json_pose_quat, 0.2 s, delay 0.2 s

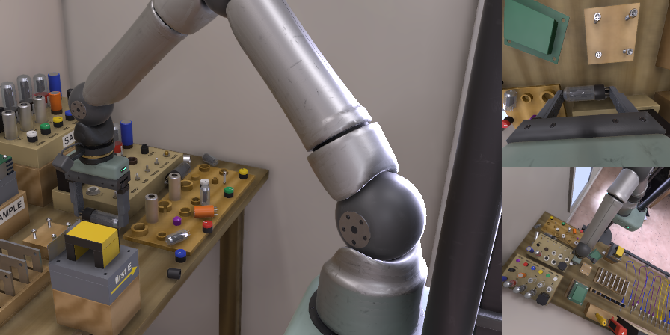R 573 -137 33, 0 0 -100, 100 0 0, 87. Camera -54 745 660, 31 -84 -44, -93 -36 3
{"arm": {"position": [0.573, -0.137, 0.033], "rotation": [0.001, 0.706, 0.708, -0.001], "gripper": 0.087}}

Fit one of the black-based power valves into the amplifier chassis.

{"arm": {"position": [0.572, -0.128, 0.038], "gripper": 0.085}}
